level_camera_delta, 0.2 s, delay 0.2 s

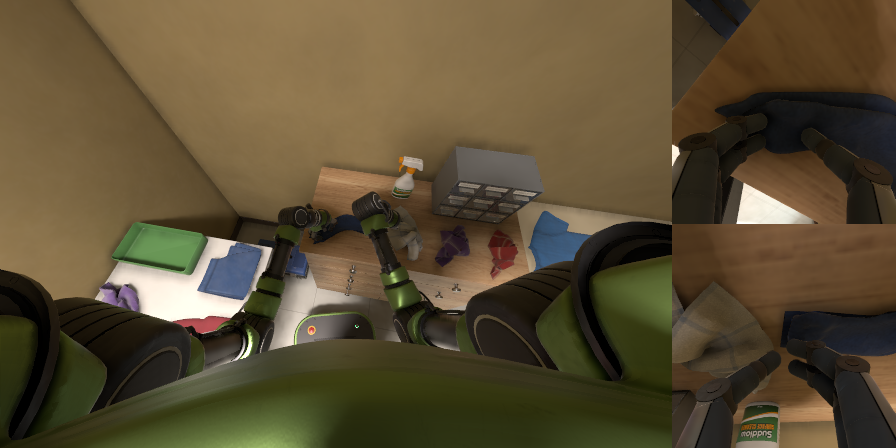R 183 786 391, 8 97 24, -98 4 19, 6, tips 0 -12 146, 12 11 146, -12 11 146. L -46 830 387, 12 99 7, 86 -14 49, 34, tips 0 26 145, 12 -25 147, -12 -25 147. Base. Camera 1015, 0 89 46, 100 0 0

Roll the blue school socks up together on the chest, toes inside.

R500500500500500500501t500499500i500500500m500500500 L487502498500500500501t500500500i500499500m500500500 B500500500
